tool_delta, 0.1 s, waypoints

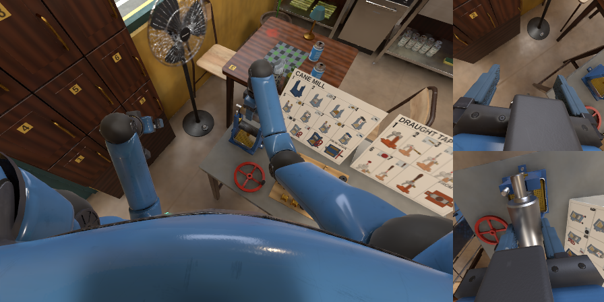R 110 687 502, 0 100 0, 56 0 83, 43. L -284 584 373, -11 82 56, 98 0 19, 94. Base. Camera 1707, 0 91 43, 100 0 0

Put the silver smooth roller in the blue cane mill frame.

R498498508500500500490 L499499498500500500500 B500500500
